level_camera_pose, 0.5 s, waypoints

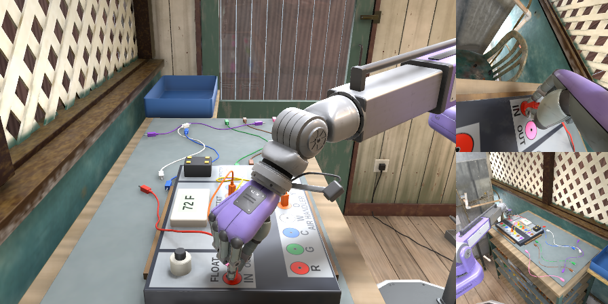R 15 395 455, -14 99 7, -70 -4 -71, 0, tips 11 42 121, 16 62 122, 7 33 70, -8 29 64, -18 31 57. Base. Camera 467, 0 40 92, 100 0 0
R504599364486599507430496429000t500500500i500500500m500500500r500500500l500500500 B500500500

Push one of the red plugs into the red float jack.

R503598364487599508430497429000t507521491i503478493r500500499l501500501
